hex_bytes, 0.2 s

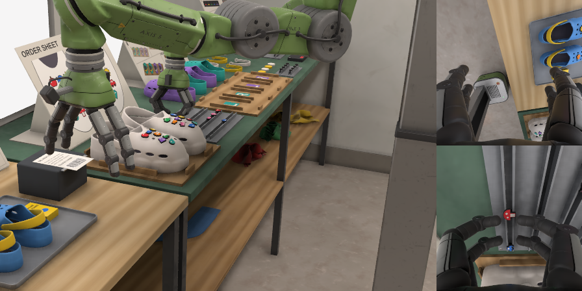R -118 609 1808, -5 99 -13, 94 0 -33, 21, tips 19 -19 130, 18 18 131, -18 18 130, -18 -19 131. L -201 399 971, 0 100 0, -83 0 56, 126, tips 18 74 147, 18 -74 147, -18 -74 147, -18 74 147. Base. Camera 626, 2 36 93, 100 -4 0

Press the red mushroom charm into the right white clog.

80380584180280C7FEE4780083F8008007CA7FE8007D18008008367FF7FF805801800800800000800800800800800800800800800800800800800800800
